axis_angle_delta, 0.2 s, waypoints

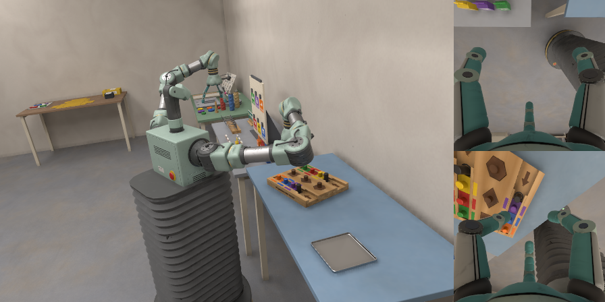R 387 -353 1038, 1 0 -100, -97 25 -1, 70, tips 0 -43 146, 37 21 147, -37 21 146. L 502 317 1215, 0 0 -100, 0 -100 0, 142, tips 0 82 147, 71 -41 147, -71 -41 147. Base. Camera -664 -1255 1648, 56 74 -37, 76 -64 -11

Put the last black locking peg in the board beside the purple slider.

right position: -4.8 -0.2 0.5; rotation: 0.01 0.09 -1.00 5.7; gripper: 7.0; thumb: 0.0 0.0 0.0; index: 0.0 0.0 0.0; middle: 0.0 0.0 0.0
left position: 0.0 0.0 0.0
base: 0.0 0.0 0.0
